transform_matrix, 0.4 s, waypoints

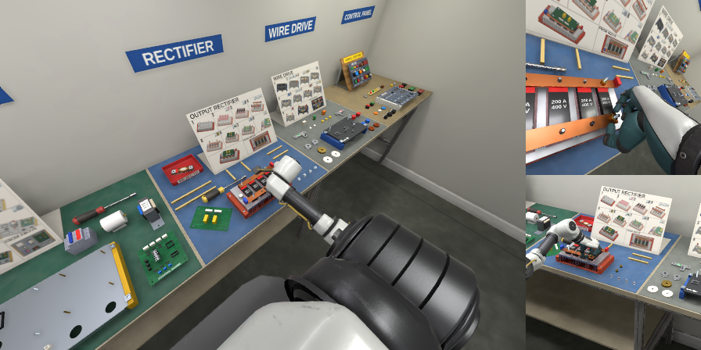R 420 -449 65, 2 -3 -100, 77 -64 3, 13, tips 17 27 107, 17 65 108, 7 44 67, -10 41 58, -22 41 53. Base. Head -40 48. Camera 51 -56 699, 51 -43 -74, -64 -77 0
matrix: 0.641 0.767 0.023 0.420 0.768 -0.640 -0.026 -0.449 -0.005 0.034 -0.999 0.065; gripper: 0.013; thumb: 0.017 0.027 0.107; index: 0.017 0.065 0.108; middle: 0.007 0.044 0.067; ring: -0.010 0.041 0.058; little: -0.022 0.041 0.053
base: 0.000 0.000 0.000
head: -0.696 0.835

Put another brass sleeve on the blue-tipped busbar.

matrix: 0.634 0.773 0.024 0.421 0.773 -0.634 -0.025 -0.453 -0.004 0.034 -0.999 0.087; gripper: 0.012; index: 0.017 0.066 0.108; middle: 0.007 0.044 0.074; ring: -0.010 0.041 0.063; little: -0.021 0.039 0.058
